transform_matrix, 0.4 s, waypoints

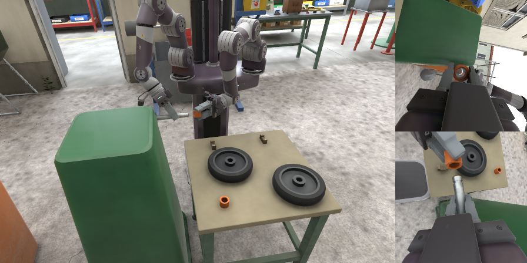R 349 -252 208, 32 50 -80, 93 1 37, 21. L 348 -149 209, 56 -83 0, 1 1 100, 35. Base. Camera 1250 -263 769, -80 10 -59, 14 99 -3
right matrix: -0.197 0.927 0.318 0.349 0.864 0.011 0.503 -0.252 0.462 0.374 -0.804 0.208; gripper: 0.021
left matrix: 0.828 0.009 0.560 0.348 0.560 0.011 -0.828 -0.149 -0.013 1.000 0.004 0.209; gripper: 0.035
base: 0.000 0.000 0.000

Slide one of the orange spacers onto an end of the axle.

right matrix: -0.193 0.928 0.318 0.349 0.865 0.008 0.502 -0.252 0.463 0.372 -0.804 0.207; gripper: 0.000
left matrix: 0.828 0.011 0.560 0.349 0.560 0.007 -0.829 -0.186 -0.013 1.000 0.000 0.208; gripper: 0.000
